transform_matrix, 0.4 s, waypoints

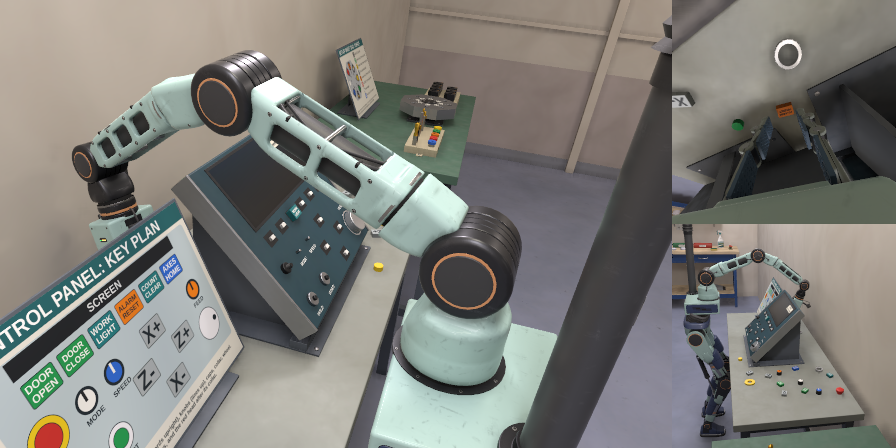R 558 -107 865, -34 8 -94, -23 -97 0, 44. Base. Camera 68 563 1480, 20 -86 -47, -96 -28 9
matrix: 0.912 -0.231 -0.340 0.558 -0.218 -0.973 0.077 -0.107 -0.348 0.004 -0.937 0.865; gripper: 0.044
base: 0.000 0.000 0.000

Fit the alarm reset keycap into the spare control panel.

matrix: 0.911 -0.236 -0.338 0.543 -0.225 -0.972 0.074 -0.107 -0.346 0.009 -0.938 0.828
